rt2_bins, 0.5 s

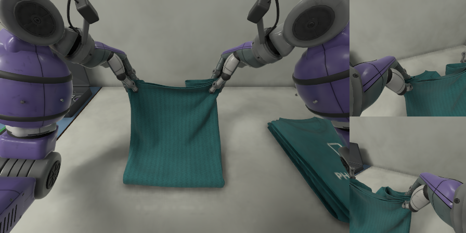R 555 -105 202, -1 47 -88, 100 0 -1, 1, tips 14 32 125, 21 47 125, 5 49 127, -12 45 120. L 555 110 202, -1 -46 -89, -100 0 1, 0, tips 15 -36 124, 22 -50 126, 3 -51 126, -12 -45 120. Base. Head 0 40. Camera 206 0 383, 77 0 -64, 0 -100 0

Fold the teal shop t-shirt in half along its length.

0 158 126 94 128 151 129 255 128 128 128 128 128 128 128 128 128 128 128 128 158 128 94 128 151 129 255 128 128 128 128 128 128 128 128 128 128 128 128 128 128 128 128 128
